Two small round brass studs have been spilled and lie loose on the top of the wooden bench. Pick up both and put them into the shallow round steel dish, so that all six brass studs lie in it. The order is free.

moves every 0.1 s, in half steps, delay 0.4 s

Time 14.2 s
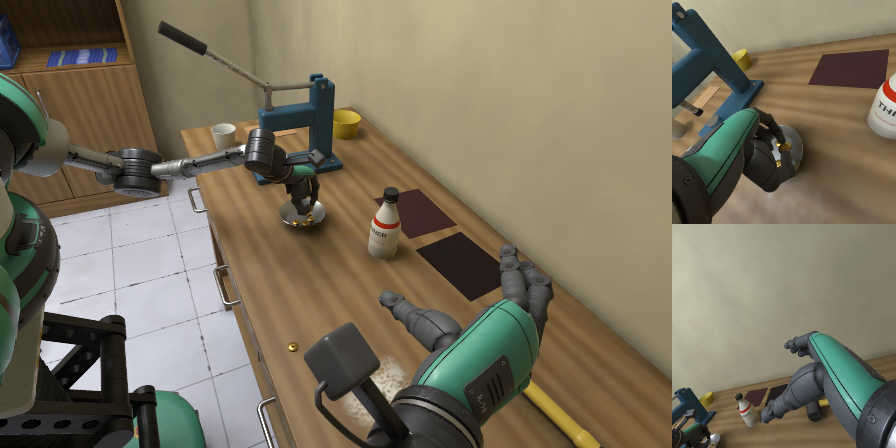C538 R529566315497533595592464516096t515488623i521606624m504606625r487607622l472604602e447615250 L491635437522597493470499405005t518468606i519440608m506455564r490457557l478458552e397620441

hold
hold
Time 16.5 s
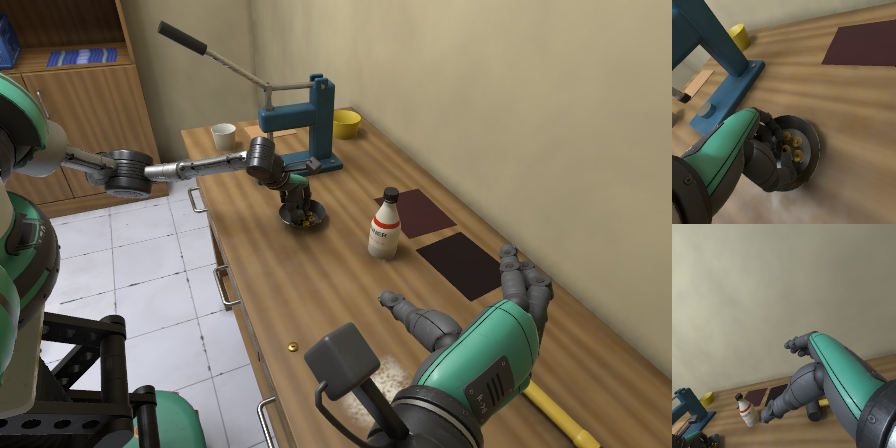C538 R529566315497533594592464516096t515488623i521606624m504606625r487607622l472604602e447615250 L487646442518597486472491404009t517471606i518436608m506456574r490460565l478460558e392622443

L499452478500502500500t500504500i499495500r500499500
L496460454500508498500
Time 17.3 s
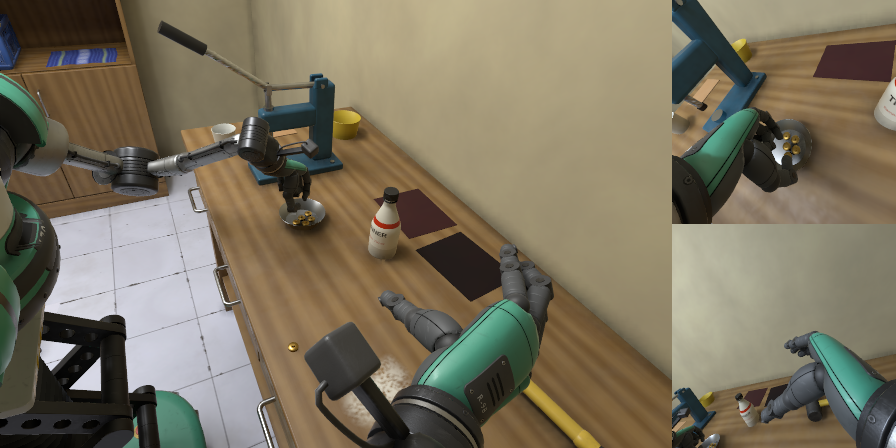C538 R529566316497533594592464516096t515488623i521606624m504606625r487607622l472604602e447615250 L487633433519597485467492406016t517475606i517431608m506456574r490460566l479461559e396621442

L496508390496530490500e505516474
L496508390496530490500
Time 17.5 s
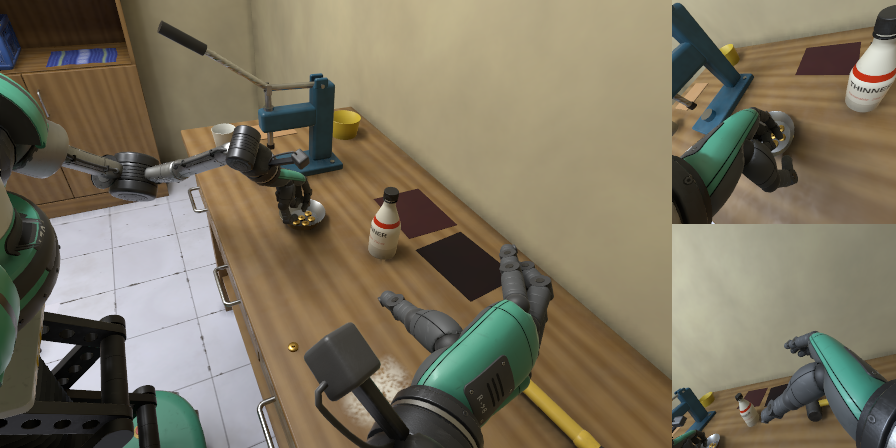C538 R529566315497533595592464516096t515488623i521606624m504606625r487607622l472604602e447615250 L487634422520596482457492410016t517475606i517431608m506456574r490460566l479461559e396623440

L494510390496532492500
L494510390498532492500
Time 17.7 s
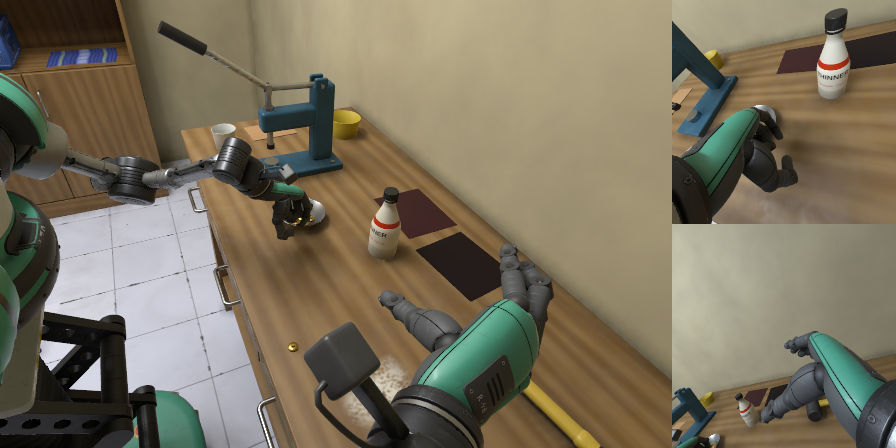C538 R529566315497533594592464516096t515488623i521606624m504606625r487607622l472604602e447615250 L486635410521595479446493416016t517475606i517431608m506456574r490460566l479461559e396624437

L496512392498530490500
L498514400496528490500e511508472
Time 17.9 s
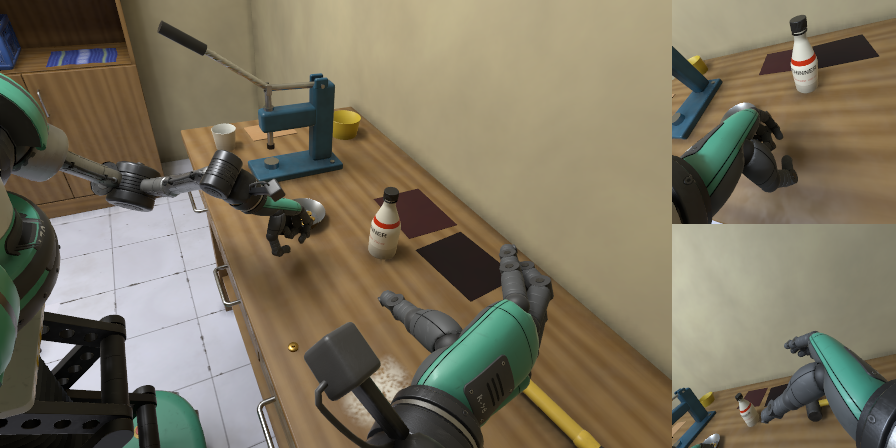C538 R529566315497533595592464516096t515488623i521606624m504606625r487607622l472604602e447615250 L486635398522594475437494422016t517475606i517431608m506456574r490460566l479461559e396626435

L501518416496524492500e509506478
L502522434498518494500e507506480
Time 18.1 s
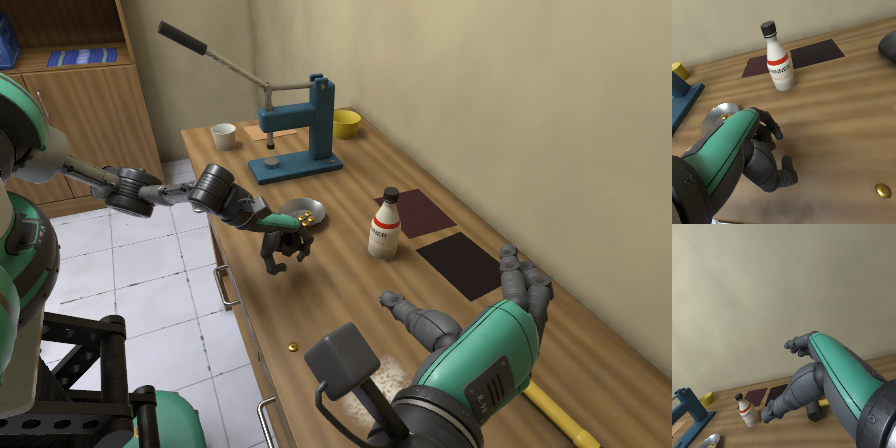C538 R529566315497533594592464516096t515488623i521606624m504606625r487607622l472604602e447615250 L485636386522593472429495430016t517475606i517431608m506456574r490460566l479461559e397628431

L502522454
L503520474
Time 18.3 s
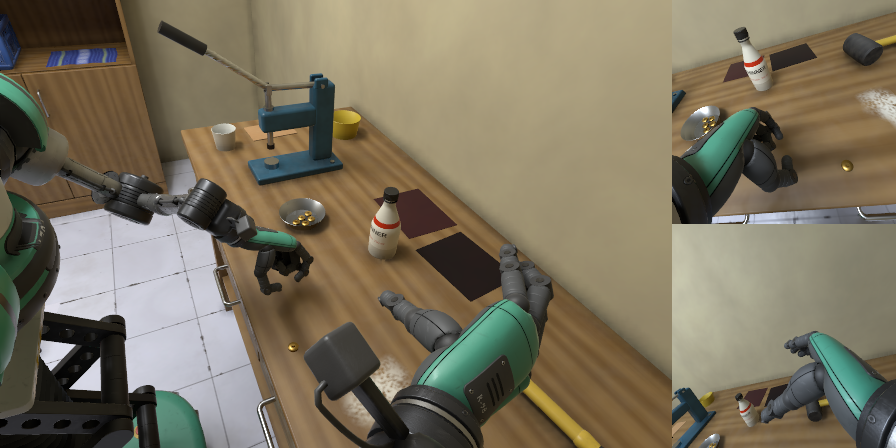C538 R529566315497533594592464516096t515488623i521606624m504606625r487607622l472604602e447615250 L485638375521593469421498439016t517475606i517431608m506456574r490460566l479461559e398629427

L502512488
hold
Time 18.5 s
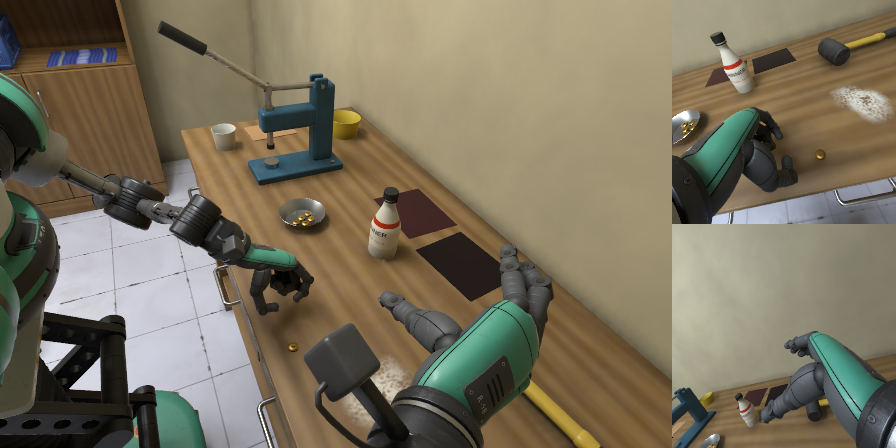C538 R529566315497533594592464516096t515488623i521606624m504606625r487607622l472604602e447615250 L485640365521592466416499446016t517475606i517431608m506456574r490460566l479461559e399630425

hold
hold
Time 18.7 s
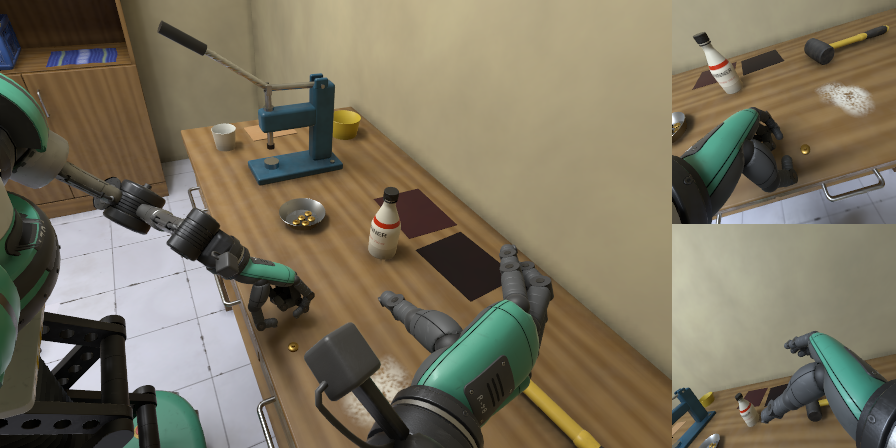C538 R529566315497533594592464516096t515488623i521606624m504606625r487607622l472604602e447615250 L486642360521591465414500449016t517475606i517431608m506456574r490460566l479461559e400631423

hold
L508504492
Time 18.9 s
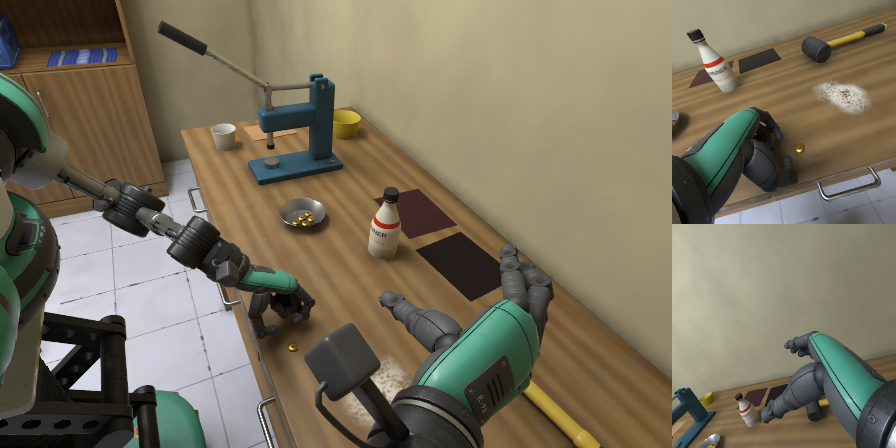C538 R529566315497533595592464516096t515488623i521606624m504606625r487607622l472604602e447615250 L486644358521591465414500449016t517475606i517431608m506456574r490460566l479461559e400631422

L513512484
L517520479
L515526479
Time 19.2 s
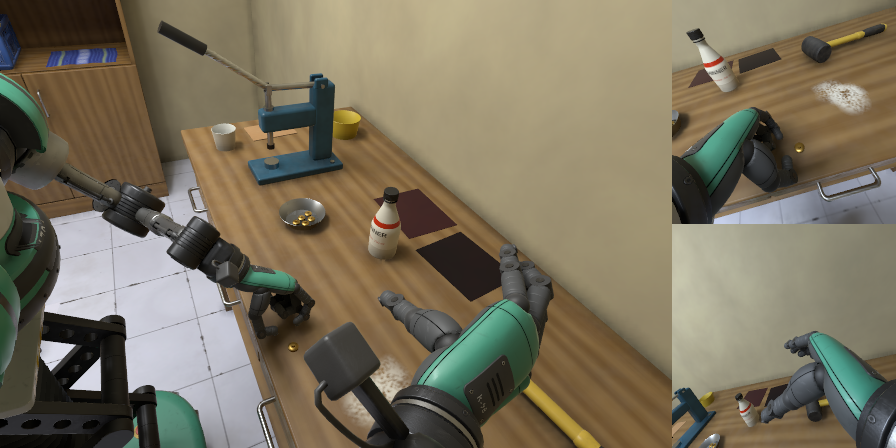C538 R529566315497533594592464516096t515488623i521606624m504606625r487607622l472604602e447615250 L486644358521591465414500449016t517475606i517431608m506456574r490460566l479461559e400631422

L510524488
L504518494
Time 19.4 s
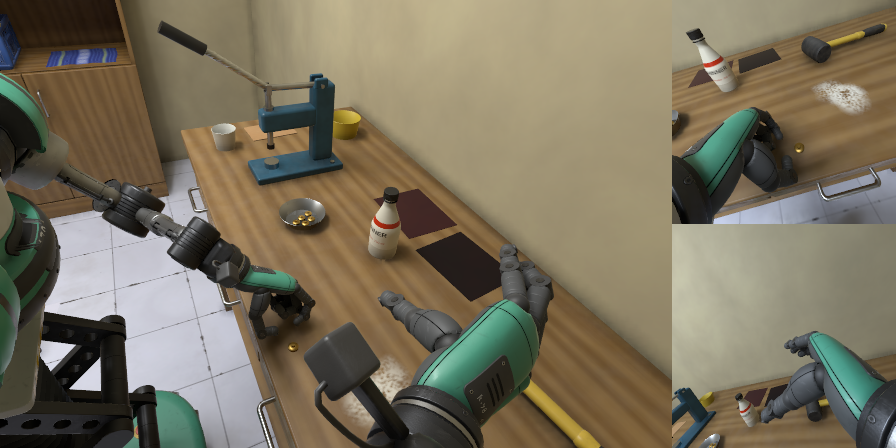C538 R529566315497533594592464516096t515488623i521606624m504606625r487607622l472604602e447615250 L486644358521591465414500449016t517475606i517431608m506456574r490460566l479461559e400631421

L502512498
hold
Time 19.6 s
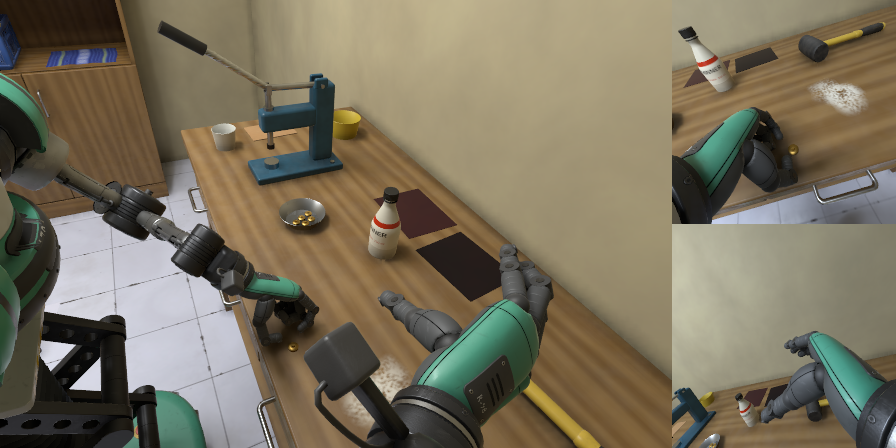C538 R529566315497533594592464516096t515488623i521606624m504606625r487607622l472604602e447615250 L488646355521591465414500449016t517475606i517431608m506456574r490460566l479461559e401631419

hold
L500506500
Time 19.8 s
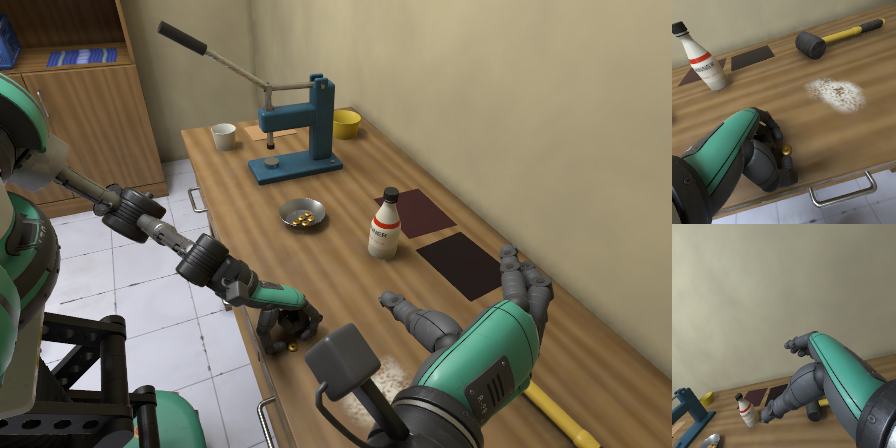C538 R529566315497533595592464516096t515488623i521606624m504606625r487607622l472604602e447615250 L490649354521591465414500449016t517475606i517431608m506456574r490460566l479461559e402631418

Lt500498501i500502501
Lt500496501i500504501
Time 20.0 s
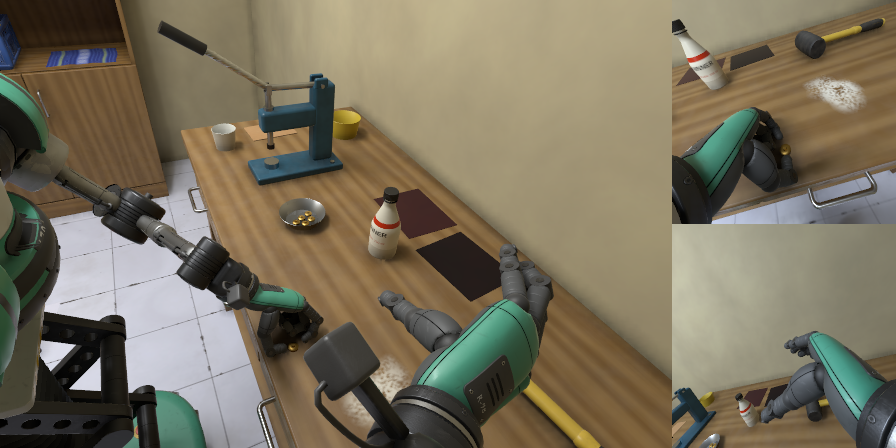C538 R529565316497533594592464516096t515488623i521606624m504606625r487607622l472604602e447615250 L490650354521591465414500449016t517475606i517432607m506456574r490460566l479461559e401632417

Li500505501
Lt500496500i501505500
Li501505500
Li501505500
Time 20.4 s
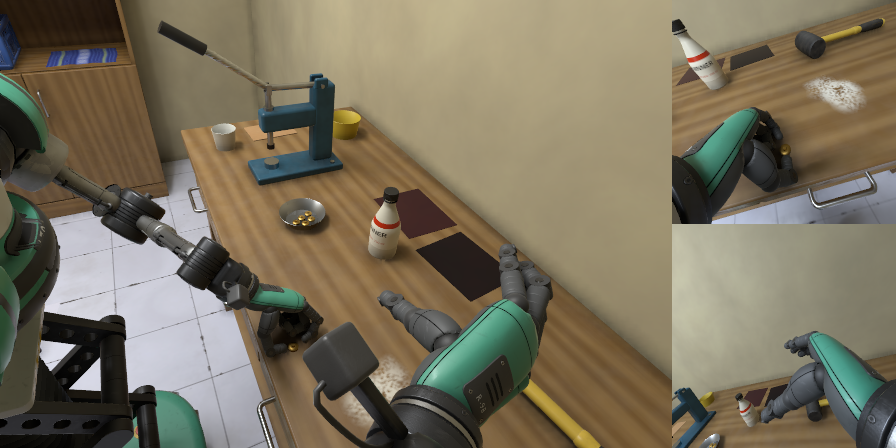C538 R529566315497533594592464516096t515488623i521606624m504606625r487607622l472604602e447615250 L490650354521591464414500449015t517475606i517432607m506456574r490460566l479461559e401632417

Lt499497500i500505500
Lt499497500i500505500
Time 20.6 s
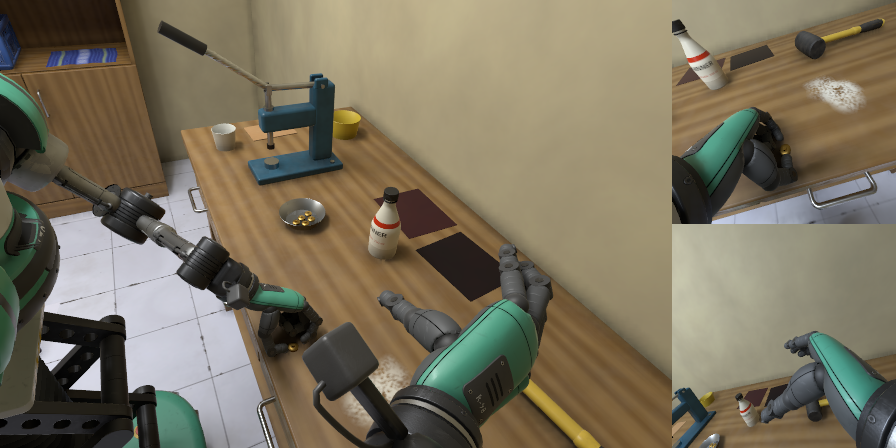C538 R529566315497533595592464516096t515488623i521606624m504606625r487607622l472604602e447615250 L490650353521591464414500449012t518472606i517435608m506456574r490460566l479461559e401632417

Lt499496500i500505500
Lt500499499i500502499
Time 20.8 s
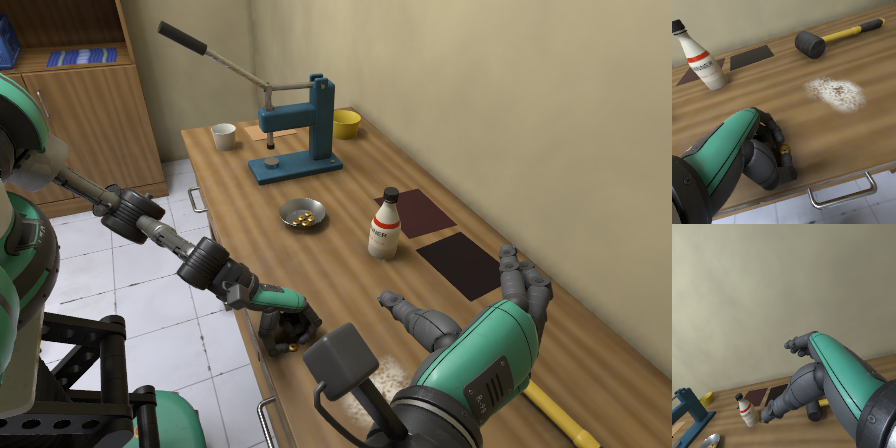C538 R529566315497533595592464515096t515488623i521606624m504606625r487607622l472604602e447615250 L490650353521591464414500449009t518471606i518438608m506456574r490460566l479461559e401632417

Lt500496498i501504497m500500497r500500497l500500498
hold
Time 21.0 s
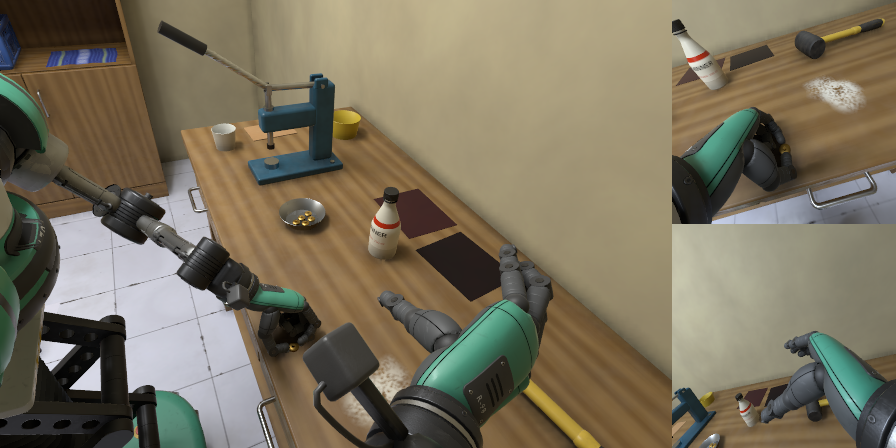C538 R529566315497533595592464516096t515488623i521606624m504606625r487607622l472604602e447615250 L490650353521591464414500449006t518470606i518440608m506456574r490460566l479461559e401632417

L498504502m500500497r500500497l501500497
L500496502m500500497r500500497
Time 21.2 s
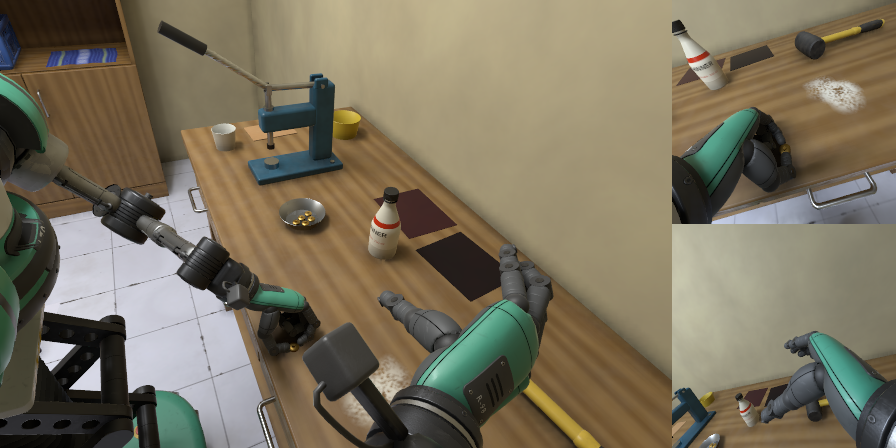C538 R529565315497533595592464516096t515488623i521606624m504606625r487607622l472604602e447615250 L490649353521591464414501449005t518469607i518441609m506456574r490460566l479461559e401632417

L500484504m500500497l501499498
L498466512t500498498m500500497r500500497l500500498
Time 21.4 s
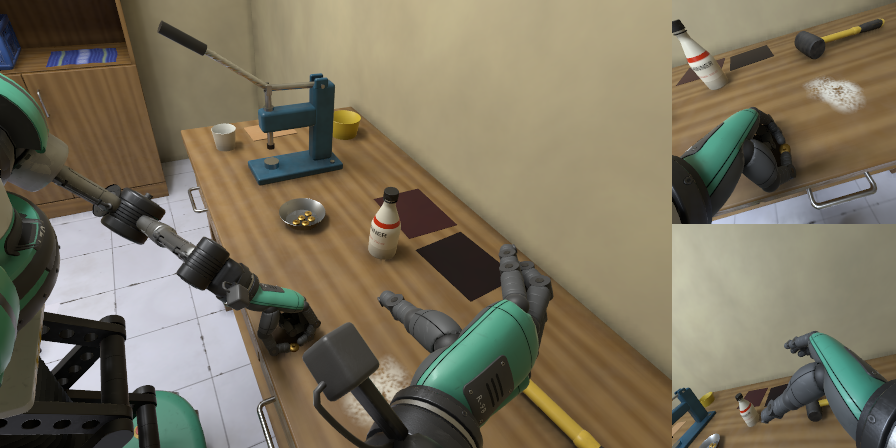C538 R529566315497533595592464516096t515488623i521606624m504606625r487607622l472604602e447615250 L490650353521591464414500449005t518469606i518440608m507456573r490460564l479461558e401632417

L497452526500500502500t499500499i500503499m500500497l500500498e511484518
L496448552502498506500r500499498l500499498e509480530
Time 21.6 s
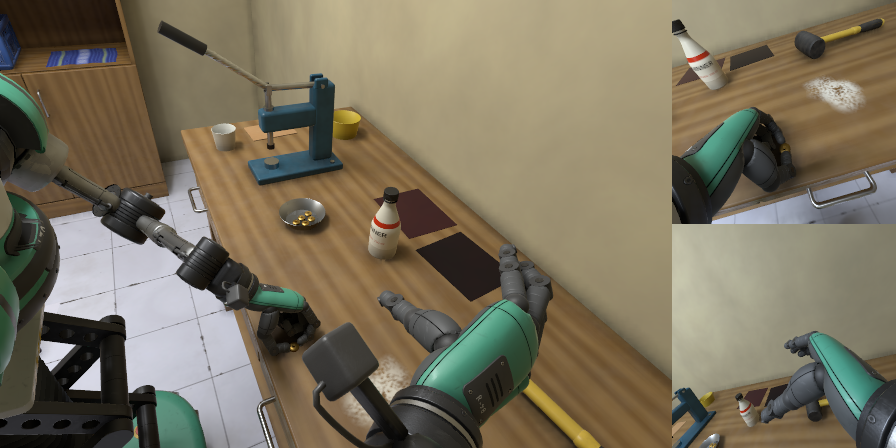C538 R529566315497533595592464516096t515488623i521606624m504606625r487607622l472604602e447615250 L490650353521591465414500449005t518468607i518440608m507456571r490460562l479461556e401632417

L495454576504494510500r500498500l500499500e503480538
L495470596506492512500t500499499m500500501e494484544
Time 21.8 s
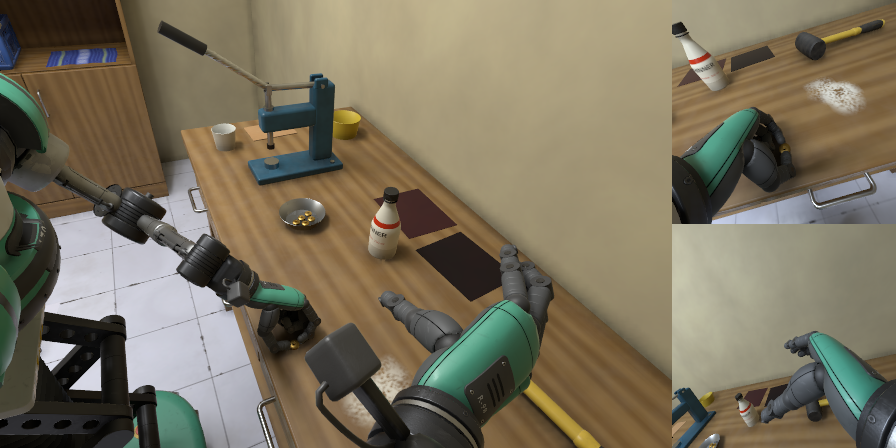C538 R529566315497533594592464516096t515488623i521606624m504606625r487607622l472604602e447615250 L490648354521591465414500449005t518468607i518440608m507456569r490460561l479460555e402631417

L494482604506492512500t501498499i501503499r500500501e486486549
L492490610506492514500e480486551
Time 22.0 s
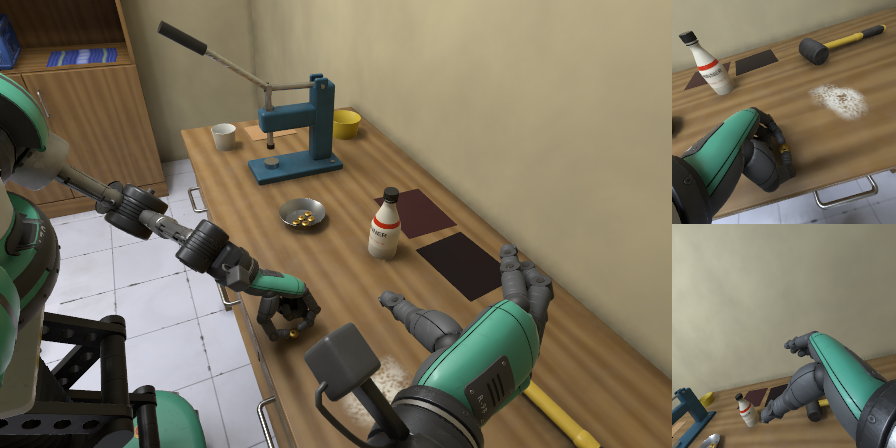C538 R529565315497533595592464516096t515488623i521606624m504606625r487607622l472604602e447615250 L489642357520591465414499449005t518469607i518440608m507456567r490460559l479460554e403630419

L492494612506492514500t500498500e478484551
L494494610504492512500t500498500i500502500e478482549
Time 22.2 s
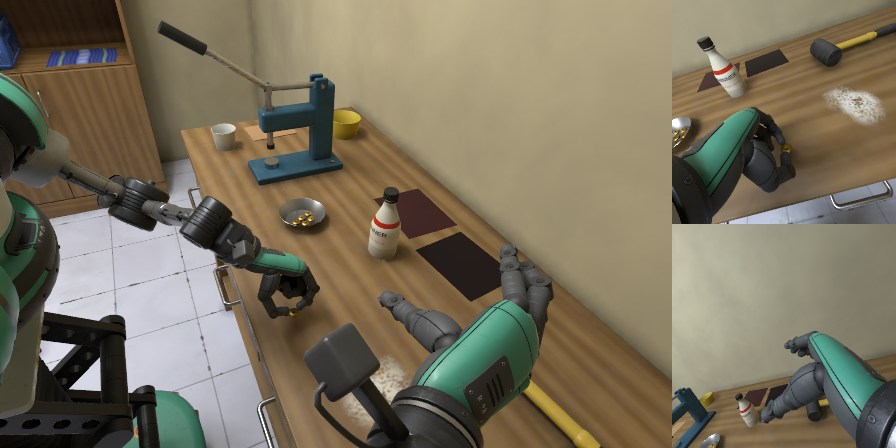C538 R529566315497533595592464516096t515488623i521606624m504606625r487607622l472604602e447615250 L489638366518593467415497447005t517469606i518441608m507456566r490458559l479459554e403628423

L494496610506492512500t500496501i500504501m500500507r500501506l500502505
L494496612506492514500t500496501
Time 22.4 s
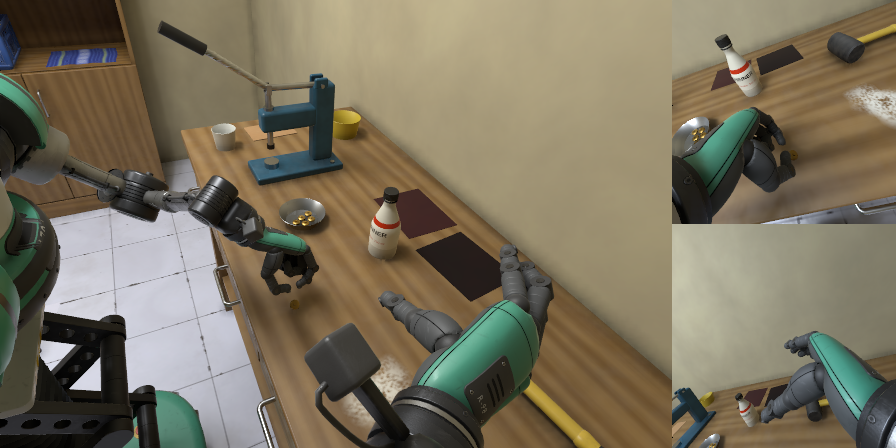C538 R529566315497533595592464516096t515488623i521606624m504606625r487607622l472604602e447615250 L488637378514594469417495444003t518468606i519443607m507456567r490459560l479459554e401627428

L494496612506492514500t499496500i500504500
L493496594504492512500t499497500i500502500
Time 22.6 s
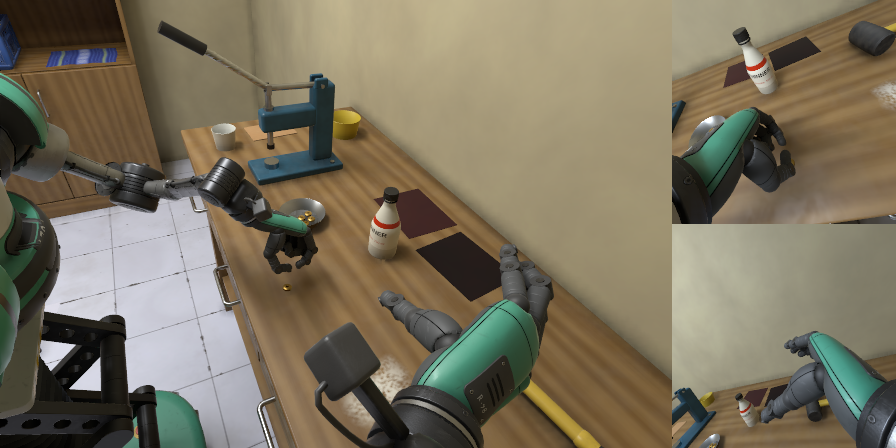C538 R529566315497533595592464516096t515488623i521606624m504606625r487607622l472604602e447615250 L487636390511595472419492442001t518467606i519444607m507456567r490459560l479459554e399625433

L496498550t500496500
Lt500496500
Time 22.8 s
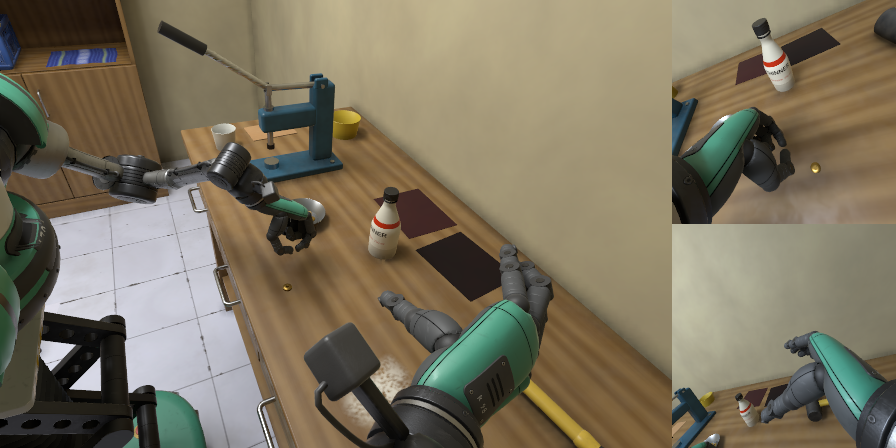C538 R529566315497533595592464516096t515488623i521606624m504606625r487607622l472604602e447615250 L486636402507596474421490439000t518464606i519446608m507457571r491460563l478461557e397623438

Lt500500499
L498500496t500500499i500502499
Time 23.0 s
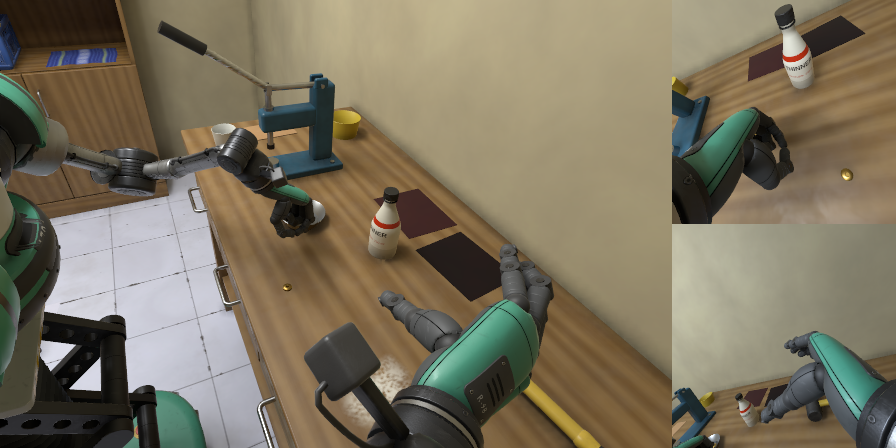C538 R529566315497533595592464516096t515488623i521606624m504606625r487607622l472604602e447615250 L485635413503597476424487437000t517462606i519448608m507456574r491460566l478461559e394621442

L496500486498500496500t500504500i500497499
L491504472498500492500t500509502i499489500
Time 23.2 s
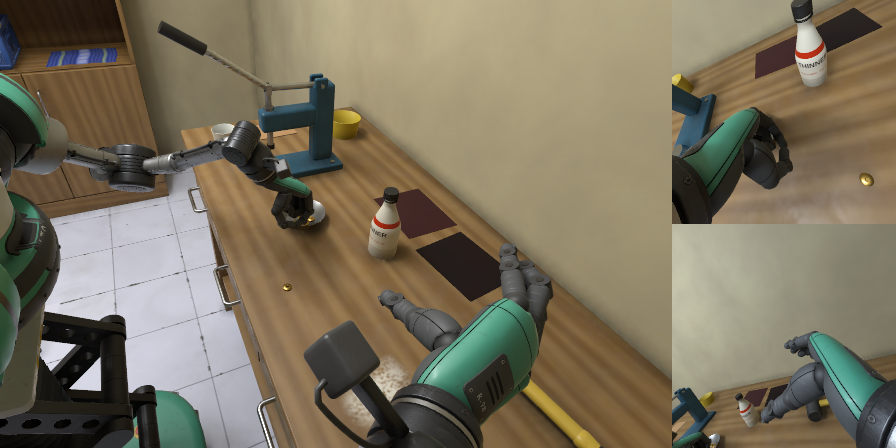C538 R529566316497533594592464516096t515488623i521606624m504606625r487607622l472604602e447615250 L485635417502597476425486436000t517461607i519448608m507456574r491460566l478461559e393620444

L484506455496500488500t500512500i498484500
L480508439496500486500t500511500
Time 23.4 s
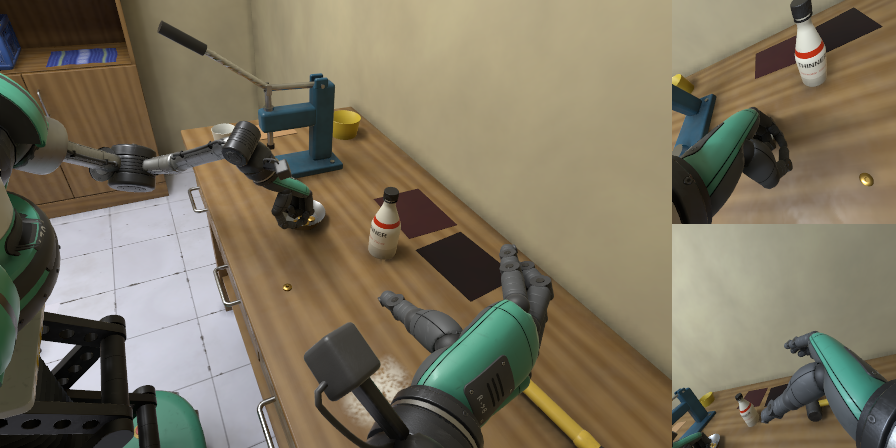C538 R529566315497533595592464516096t515488623i521606624m504606625r487607622l472604602e447615250 L485635417502597477425486436000t517461607i519448608m507456574r491460566l478461559e393620444

L477510427495500482500t500506500
L477514421493500480500t500502500
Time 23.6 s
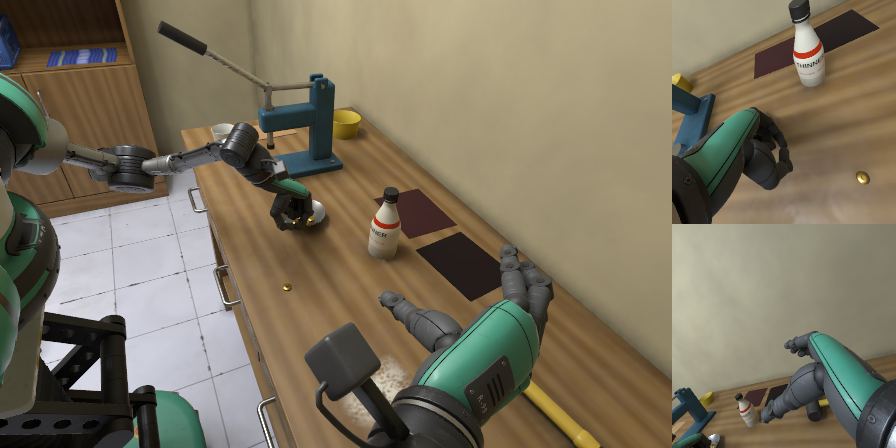C538 R529566316497533594592464516096t515488623i521606624m504606625r487607622l472604602e447615250 L484635415504597476424487436000t517463607i519447608m507456574r491460566l478461559e393620444

L482522431493500480500
L490526446495500484500t500500499
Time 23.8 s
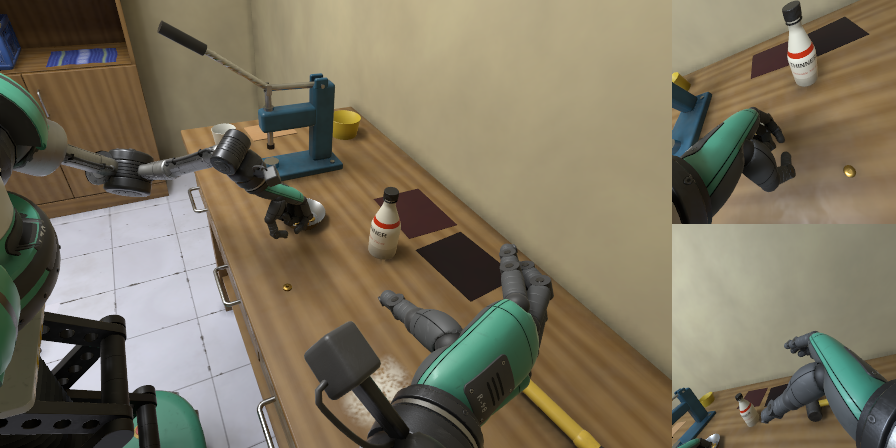C538 R529566316497533594592464516096t515488623i521606624m504606625r487607622l472604602e447615250 L483636410508596474424489436010t517471607i518435608m507456574r491460566l478461559e391622443

L497526468498500488500
L501522482498500492500
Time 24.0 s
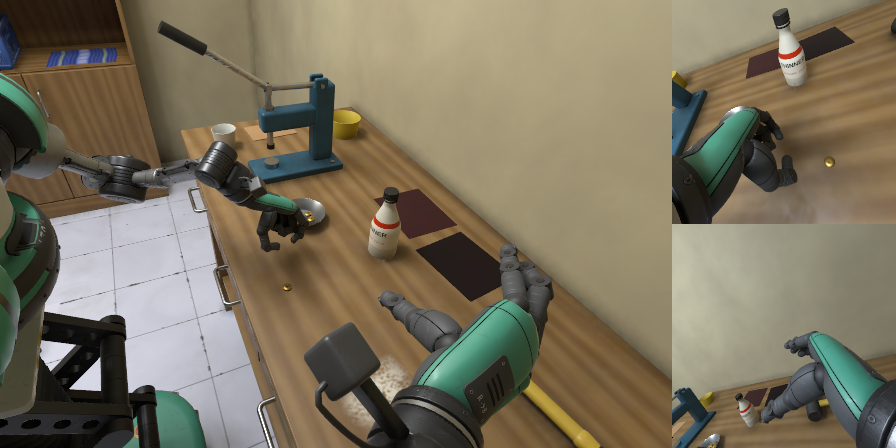C538 R529566315497533594592464516096t515488623i521606624m504606625r487607622l472604602e447615250 L480637402515595473423494436015t517474607i517432608m507456574r491460566l478461559e389625441

L502514494
hold
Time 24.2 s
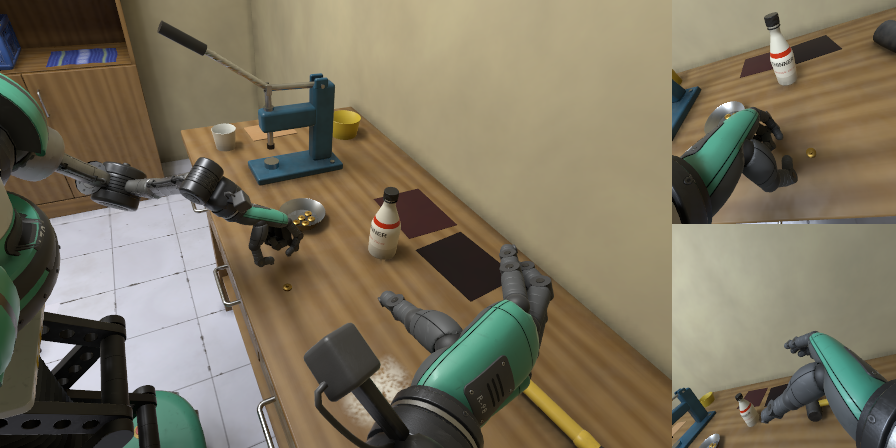C538 R529566315497533595592464516096t515488623i521606624m504606625r487607622l472604602e447615250 L479640395521593471423498436015t517474607i517432608m507456574r491460566l478461559e386628439

hold
L500500500
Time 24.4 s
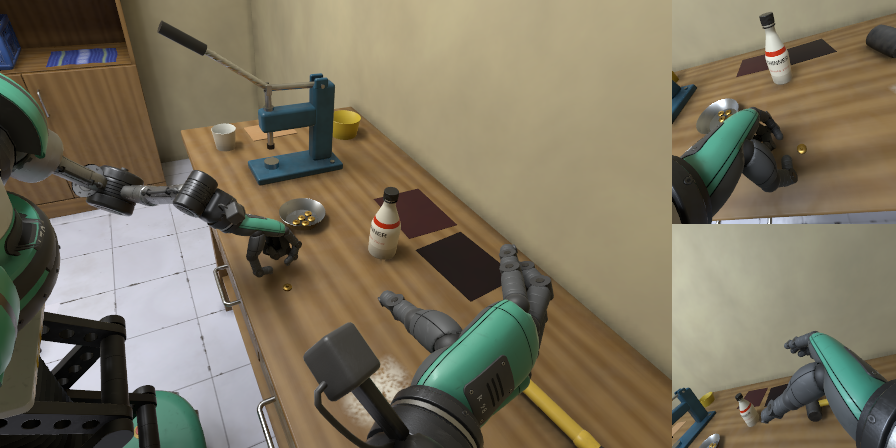C538 R529566315497533595592464516096t515488623i521606624m504606625r487607622l472604602e447615250 L479642392525592470423500436015t517474606i517432608m507456574r491460566l478461559e384630437

L508506492
L517514483
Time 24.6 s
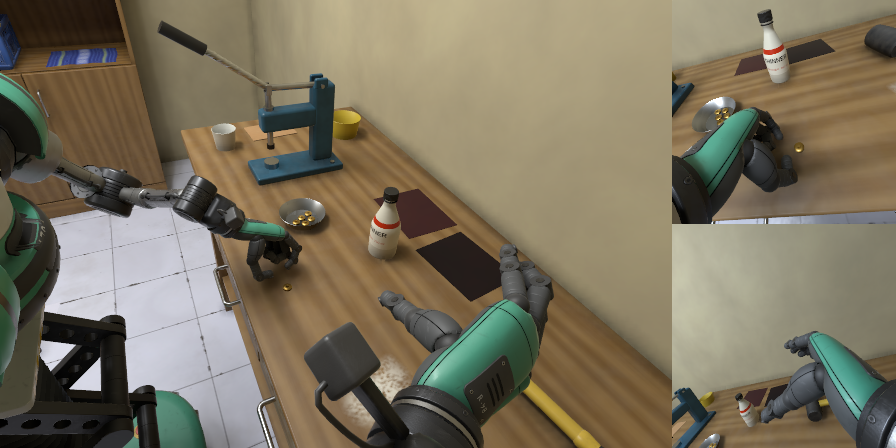C538 R529566315497533594592464516096t515488623i521606624m504606625r487607622l472604602e447615250 L479643391525592470423500436015t517474606i517432608m507456574r491460566l478461559e383631437

L521522479
L519526481e514502490
L512524488
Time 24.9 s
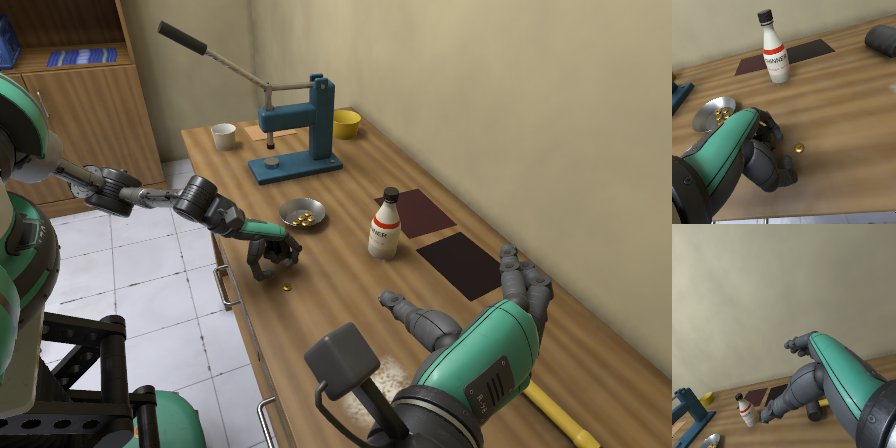C538 R529566315497533594592464516096t515488623i521606624m504606625r487607622l472604602e447615250 L479644391525592470423500436015t517474606i517432608m507456574r491460566l478461559e383631437

L506520494
L502512498
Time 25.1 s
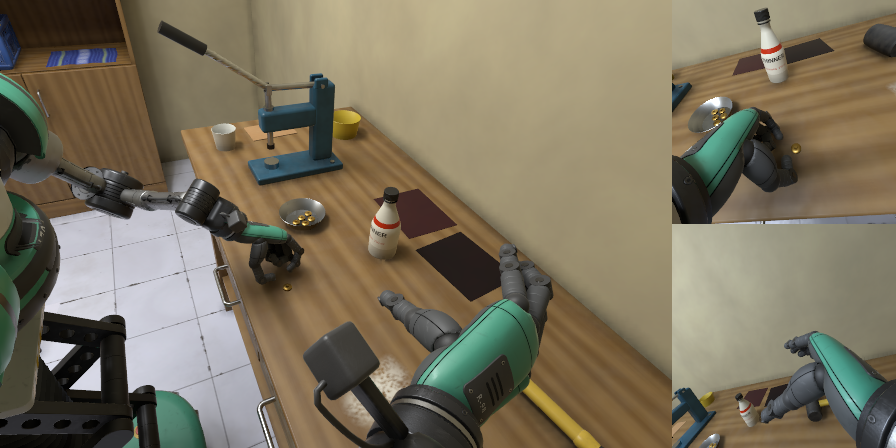C538 R529566316497533594592464516096t515488623i521606624m504606625r487607622l472604602e447615250 L481645390525592470423500436015t517474606i517432608m507456574r491460566l478461559e384632435

L500508500
hold
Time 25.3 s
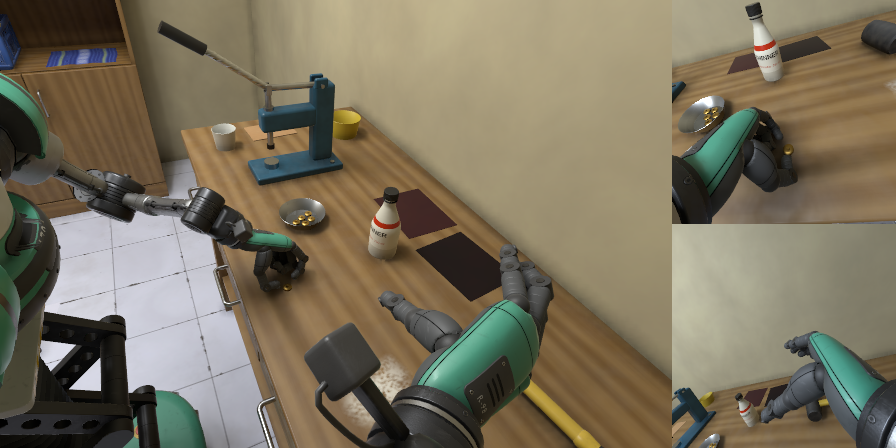C538 R529566315497533594592464516096t515488623i521606624m504606625r487607622l472604602e447615250 L483648388525592470423500436015t517474606i517432608m507456574r491460566l478461559e386632434

Lt500501501i500499501
Lt500498501i500502501
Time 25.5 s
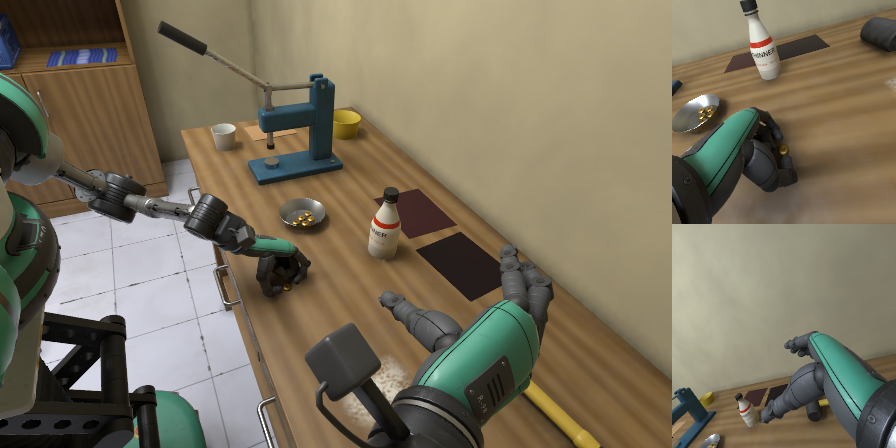C538 R529566315497533594592464516096t515488623i521606624m504606625r487607622l472604602e447615250 L484650387525592470423500436015t517474606i517432607m507456574r491460566l478461559e386632433

Lt500496501i500504501
hold
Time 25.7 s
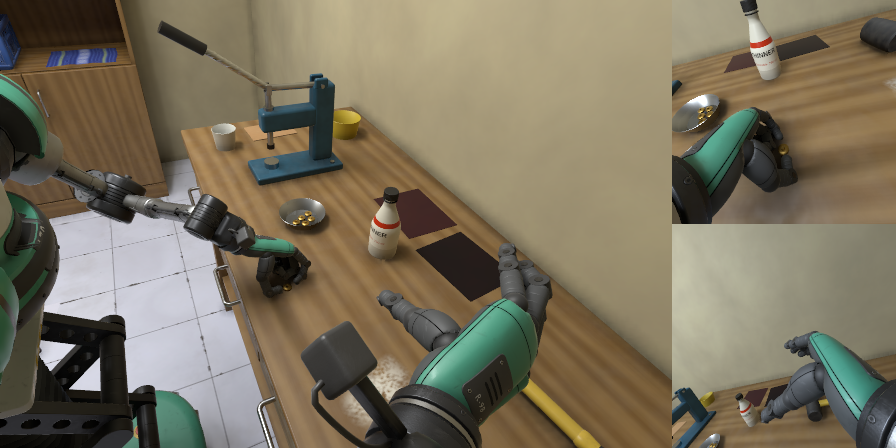C538 R529565315497533594592464516096t515488623i521606624m504606625r487607622l472604602e447615250 L484650387526592470423500436015t517474606i517432607m507456574r491460566l478461559e386632433

Lt500496500i501505500
Li501505500
Lt500497500i501505500
